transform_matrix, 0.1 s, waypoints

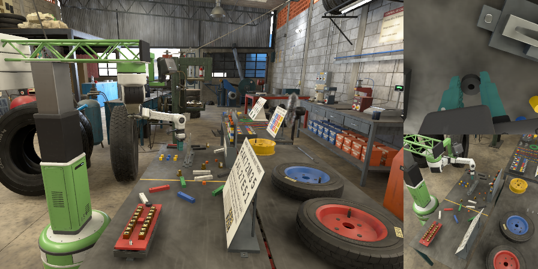R 501 485 30, 0 0 -100, 49 -87 0, 27. Base. Camera 749 -1231 588, -5 97 -25, 100 5 1
matrix: 0.874 0.486 0.002 0.501 0.486 -0.874 0.001 0.485 0.002 0.000 -1.000 0.030; gripper: 0.027
base: 0.000 0.000 0.000

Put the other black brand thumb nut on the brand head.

matrix: 0.878 0.480 0.002 0.503 0.480 -0.878 0.001 0.437 0.002 0.000 -1.000 0.062; gripper: 0.000
